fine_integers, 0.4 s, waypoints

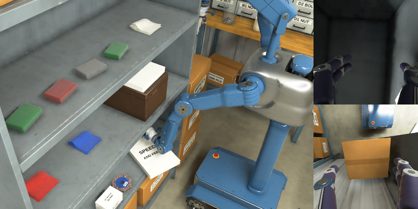R 544 -227 580, 0 0 -100, 0 100 0, 126, tips 0 -75 146, 12 74 147, -12 74 147. L 653 301 123, 95 -30 5, 5 -2 -100, 111, tips 0 87 138, 12 -41 146, -12 -41 146. Camera -98 1558 1492, 35 -69 -64, -87 -49 6
54449,-22656,57974,-1,-31410,-26,12610,0,-7488,14559,1151,7362,14674,-1152,7362,14674,65301,30130,12343,-10200,13842,-14699,11055,0,8684,13758,1152,-4081,14638,-1152,-4081,14638

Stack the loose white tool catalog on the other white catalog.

54708,-22488,57948,1,-31401,0,12610,0,-7487,14559,1151,7360,14675,-1152,7360,14675,64369,30759,13843,-9728,13250,-15026,8664,0,6155,14564,1152,-4181,14638,-1152,-4181,14638
